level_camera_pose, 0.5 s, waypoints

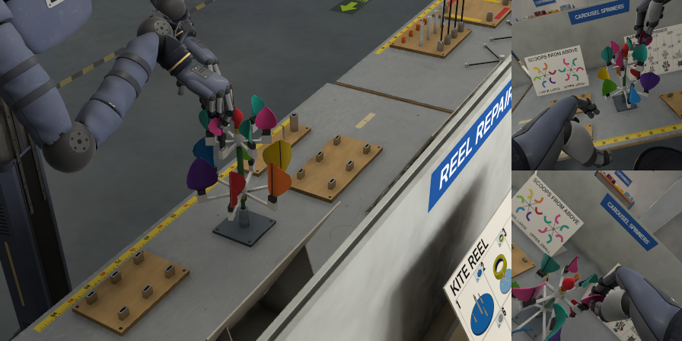R -113 815 1431, 9 99 -5, 92 -11 -39, 0, tips 15 41 124, 23 53 125, 6 51 125, -10 43 56, -22 42 51. L -188 899 1724, -17 91 -39, -92 0 40, 70, tips 15 -4 125, 23 -89 125, 6 -89 125, -10 -41 66, -22 -39 60. Base. Camera 1139, -3 55 83, 100 5 0
R472704608509599495592489461000t500500500i500500500m500500500r500500500l500500500 L453725681483591461408500540070t500500500i500500500m500500500r500500500l500500500 B500500500

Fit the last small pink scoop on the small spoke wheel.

R472709608t500510496i499496498m499494497r499500500l501499500 Li500501500
